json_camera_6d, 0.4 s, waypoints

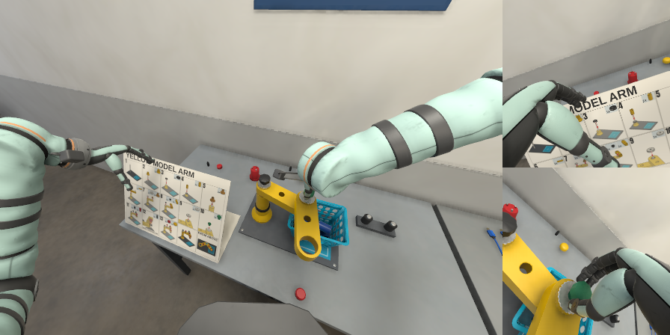R 158 66 462, 0 72 69, 48 -61 63, 23, tips 12 22 104, 20 56 105, 5 58 105. L -297 13 449, 42 68 60, -11 69 -71, 81, tips 13 10 103, 18 -89 104, 3 -90 105. Base. Head 2 40. Camera 631, 0 -72 -70
{"right": {"position": [0.158, 0.066, 0.462], "rotation": [-0.877, -0.336, 0.343, 0.480, -0.607, 0.633], "gripper": 0.023, "thumb": [0.012, 0.022, 0.104], "index": [0.020, 0.056, 0.105], "middle": [0.005, 0.058, 0.105]}, "left": {"position": [-0.297, 0.013, 0.449], "rotation": [0.901, -0.228, -0.369, -0.115, 0.695, -0.710], "gripper": 0.081, "thumb": [0.013, 0.010, 0.103], "index": [0.018, -0.089, 0.104], "middle": [0.003, -0.090, 0.105]}, "base": [0.000, 0.000, 0.000], "head": [0.027, 0.699]}

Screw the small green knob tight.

{"right": {"position": [0.158, 0.067, 0.462], "rotation": [-0.989, -0.105, 0.107, 0.150, -0.684, 0.714], "gripper": 0.030, "thumb": [0.013, 0.018, 0.104], "index": [0.020, 0.060, 0.105], "middle": [0.005, 0.062, 0.105]}, "left": {"position": [-0.296, 0.013, 0.449], "rotation": [0.901, -0.228, -0.369, -0.115, 0.695, -0.710], "gripper": 0.081, "thumb": [0.013, 0.010, 0.103], "index": [0.018, -0.089, 0.104], "middle": [0.003, -0.090, 0.105]}, "base": [0.000, 0.000, 0.000], "head": [0.028, 0.699]}
